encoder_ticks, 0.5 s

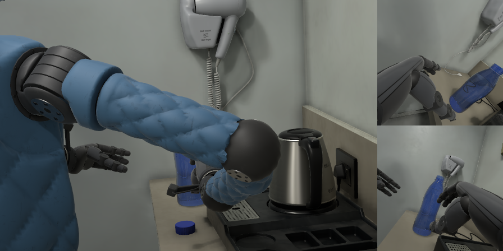R joints 49 68 -84 114 75 30 -1, 482 -175 107, 47 69 -54, 56 23 79, 50, tips 17 14 123, 27 80 125, 6 80 124, -16 80 121. L joints 41 31 -81 131 -32 -86 153, 452 29 122, 63 -68 -37, -73 -68 0, 96, tips 17 13 121, 29 -106 123, 6 -107 125, -18 -107 121. Torso joints 334. Camera -579 -1041 483, 76 63 -19, 63 -78 -7
2608,2821,1093,3347,2906,2387,2040,50,17,14,123,27,80,125,6,80,124,-16,80,121,2511,2399,1124,3536,1687,1065,3783,96,17,13,121,29,-106,123,6,-107,125,-18,-107,121,334

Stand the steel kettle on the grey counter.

2440,2742,1165,3347,3056,2747,1933,50,17,13,123,26,81,125,6,80,124,-16,80,121,2511,2399,1124,3536,1687,1065,3784,96,17,13,121,29,-106,123,6,-107,125,-18,-107,121,334
